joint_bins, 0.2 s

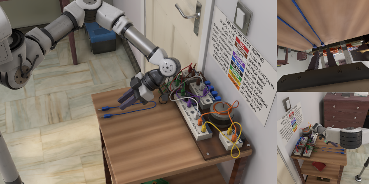R joints -23 101 112 99 46 103 135, 559 -128 880, -70 31 -64, -40 -92 0, 24. Torso joints 623. Base. Camera 80 -944 1802, 41 61 -68, 83 -56 -1

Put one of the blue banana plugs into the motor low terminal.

128 127 129 128 129 128 128 57 128 128 128 128
